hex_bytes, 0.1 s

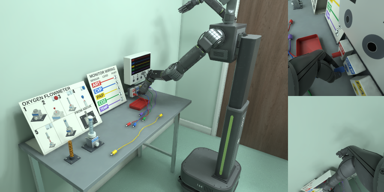R 327 25 1948, -78 34 -53, -40 40 83, 81, tips 13 -10 103, 18 89 104, 3 90 105, -11 90 102, -24 88 86. L -24 685 1640, -24 77 59, 51 -42 75, 4, tips 11 -28 104, 13 -50 106, 5 -38 53, -9 -36 47, -18 -35 43. Base. Camera 736, 1 40 92, 100 -1 0

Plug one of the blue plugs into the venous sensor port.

80080080080080080000080080080080080080080080080080080080080080080080D802805800800800FFF800800800800800800800800800800800800800800800800800800
